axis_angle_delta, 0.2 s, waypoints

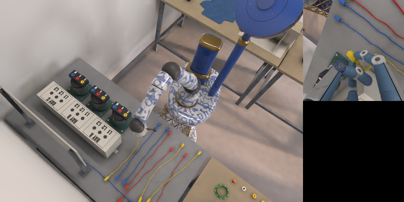R 438 -165 160, -30 4 -95, 94 -17 -30, 20, tips 0 28 101, 12 2 145, -13 3 145. Base. Camera 934 -1 1488, -47 -13 -87, -41 91 8

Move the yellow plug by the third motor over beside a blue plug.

position: -5.3 0.9 -6.6; rotation: 0.17 0.99 0.00 14.5; gripper: 0.5; thumb: 0.0 0.0 0.0; index: -1.4 -0.1 -0.6; middle: 1.3 -0.2 -0.6
base: 0.0 0.0 0.0
